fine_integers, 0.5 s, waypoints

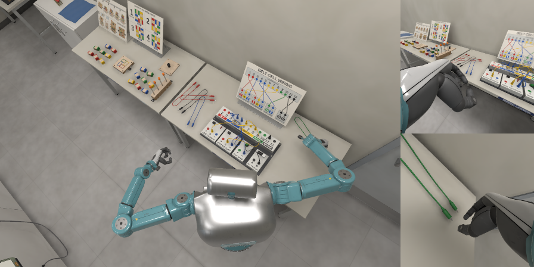R 341 -610 883, -28 -9 -95, 35 -94 -1, 8, tips 15 30 125, 16 63 125, 6 43 75. L 378 322 1063, 6 -70 -71, -100 -9 0, 9, tips 18 -30 106, 18 -64 107, 6 -44 74. Base. Camera -86 18 2387, 40 8 -91, -10 -99 -13
34081,-60988,88267,30164,5419,-4605,839,1526,2995,12480,1563,6317,12522,624,4350,7484,37770,32207,106272,18483,-16958,7611,890,1774,-3004,10591,1771,-6398,10740,631,-4390,7428,0,0,0

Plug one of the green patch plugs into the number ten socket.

34163,-61685,86777,30227,4448,-4789,857,1539,3003,12481,1550,6366,12530,595,4339,7501,37766,32224,106271,18482,-16955,7611,906,1775,-2981,10602,1767,-6388,10739,628,-4402,7451,-5,-7,0
